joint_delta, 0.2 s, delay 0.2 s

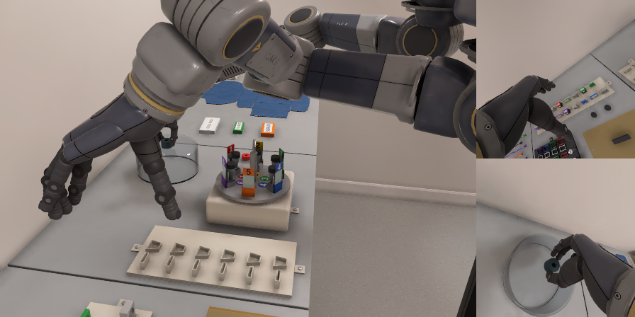R joints 31 84 -120 36 84 -37 46, 714 -386 101, 0 0 -100, 90 -43 0, 34, tips 15 22 124, 24 71 126, 6 71 125, -10 40 66, -21 39 60. L joints -22 91 67 101 -59 -102 -69, 497 343 359, 0 0 -100, -100 0 0, 96, tips 15 12 123, 21 -106 124, 4 -106 125, -13 -107 122, -28 -104 102. Torso joints 695. Base. Camera 302 710 612, 16 -88 -44, -98 -18 1

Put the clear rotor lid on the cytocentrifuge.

R498496500496498503499491t500500500i500490500m500492500r500500500l499500500 B500500500
